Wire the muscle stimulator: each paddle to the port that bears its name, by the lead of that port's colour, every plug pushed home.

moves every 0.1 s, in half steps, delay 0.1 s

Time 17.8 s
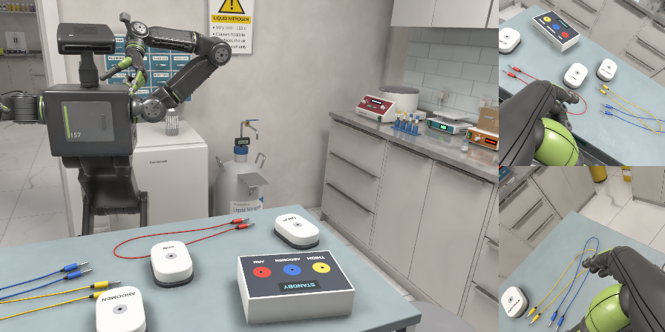C520 R338559479575558467442532425096t515488623i521606624m504606625r487607622l472604602e252560528 L404545538442560446419462545072t515512623i516395624m506456574r490460566l478461560e473521617

L486510480526486572500e517520503
L489502474528480582500e518522502
L495496466530476588500e520526500
L505488459530470594500e520528500
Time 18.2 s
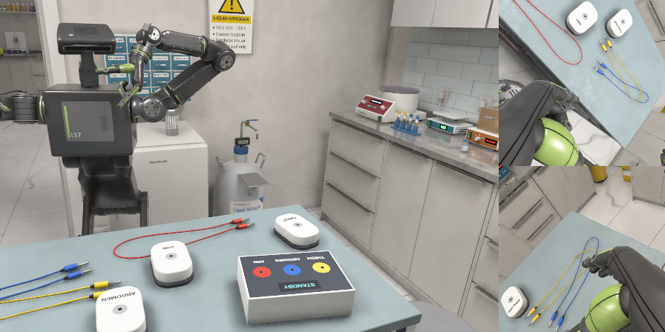C520 R338559479575558467442532425096t515488623i521606624m504606625r487607622l472604602e252560528 L400546533422531446450416524072t515512623i516395624m506456574r490460566l478461560e476525617

L517480449532464598500e521530502
R500498503 L536476439535460604500e523532500
L556482431536454602500e521534499
L577490424537450604500e520534500
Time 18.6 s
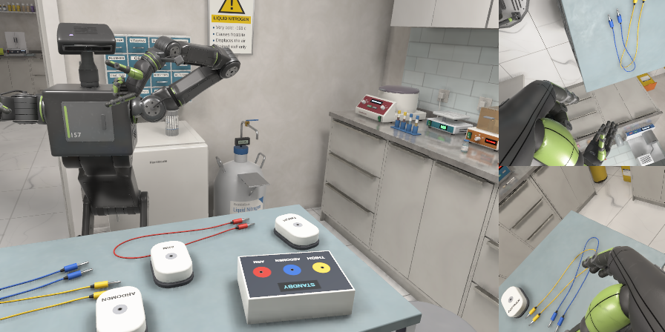C520 R338559480575558467442532425096t515488623i521606624m504606625r487607622l472604602e252560528 L407540518437487423530405492072t515512623i516395624m506456574r490460566l478461560e482533617

L597504422537446604500e520536500
L612522423537442598500e520536500
L622542430539442594500e517534500
L628562439539440591500
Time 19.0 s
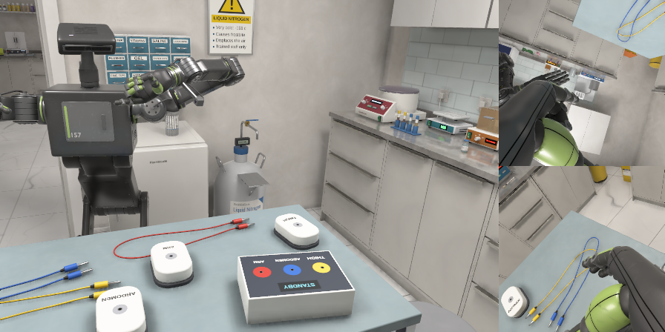C520 R338559480575558467442532425096t515488623i521606624m504606625r487607622l472604602e252560528 L433545500490485402589455498072t515512623i516395624m506456574r490460566l478461560e486541616

L626580451536440582500
L622596467536442574500
L612604482535446567500
L596604495532450558500
